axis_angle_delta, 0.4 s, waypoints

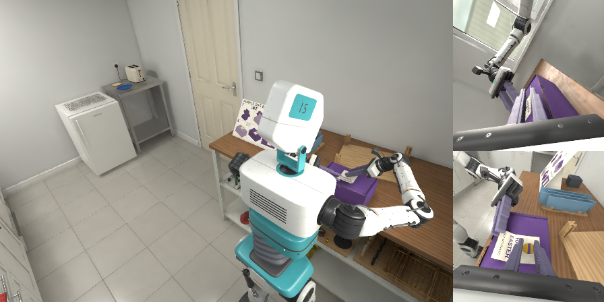R 578 -53 121, -1 75 -66, 100 2 1, 27. L 497 -29 133, 16 -98 -11, -61 -1 -79, 13. Base. Camera -583 -405 1034, 54 63 -56, 72 -69 -9

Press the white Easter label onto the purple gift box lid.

right position: -1.3 -0.1 1.2; rotation: -0.85 0.53 0.04 0.9; gripper: 2.7
left position: -2.6 4.4 2.9; rotation: 0.99 0.17 0.00 6.9; gripper: 4.0
base: 0.0 0.0 0.0
